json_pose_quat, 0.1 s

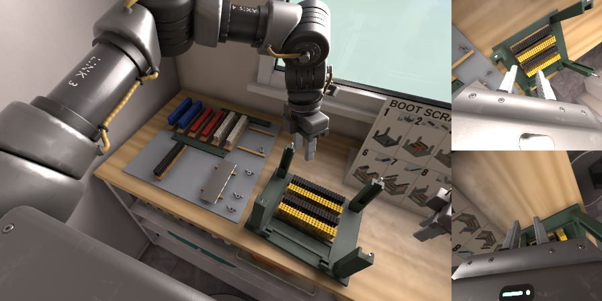R 461 -317 146, 0 0 -100, -90 44 0, 28. L 535 -18 212, -6 -25 -97, -75 -62 21, 39. Base. Camera 123 30 630, 61 25 -76, 38 -93 0
{"right": {"position": [0.461, -0.317, 0.146], "rotation": [0.002, 0.530, -0.848, 0.001], "gripper": 0.028}, "left": {"position": [0.535, -0.018, 0.212], "rotation": [0.129, 0.901, -0.414, 0.025], "gripper": 0.039}, "base": [0.000, 0.000, 0.000]}

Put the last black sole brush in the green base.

{"right": {"position": [0.461, -0.318, 0.146]}, "left": {"position": [0.530, 0.027, 0.211], "rotation": [0.116, 0.972, -0.206, -0.009]}}
